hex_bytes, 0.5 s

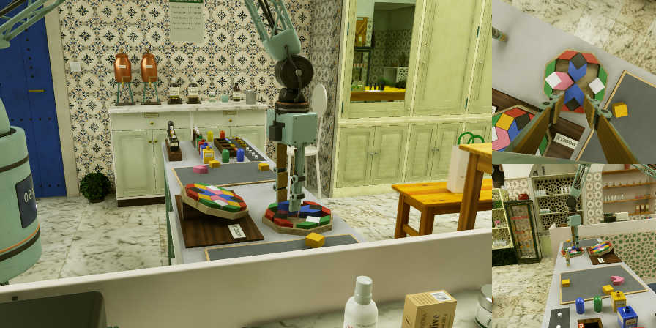R 118 382 1007, 0 100 0, 51 0 -86, 49. Camera 1204, 0 27 96, 100 -1 0

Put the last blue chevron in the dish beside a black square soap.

7CE7F68F3800800800C75
